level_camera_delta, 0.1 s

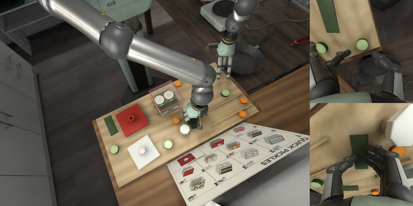R 117 732 269, 0 100 1, -100 0 -8, 23, tips 0 -21 145, 23 20 146, 0 20 147, -23 20 147. L 272 681 549, -1 100 -3, 2 3 100, 52, tips 0 36 145, 23 -102 129, 0 -34 147, -23 -102 129. Base. Camera 761, -9 90 44, 99 10 0

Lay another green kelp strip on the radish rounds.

R500491501500500500485t500504498i500499499m500498499r500497499 L500500500500500500501t500501500i500500500m500500500r500500500 B500500500
